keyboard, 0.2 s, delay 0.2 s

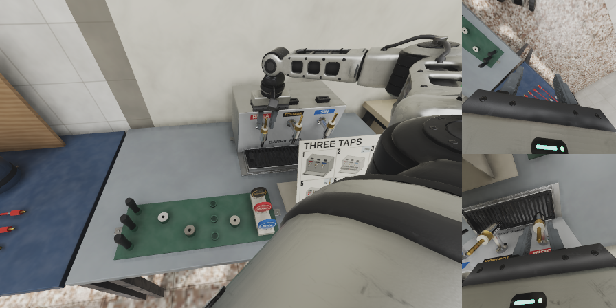R 120 395 506, 0 100 0, -99 0 -12, 32. L -432 187 -89, 0 100 0, -75 0 -66, 61. Base. Head -42 47. Camera 1346, 0 73 68, 100 0 0

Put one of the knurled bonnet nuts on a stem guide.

R> a9 f3 s35 z4
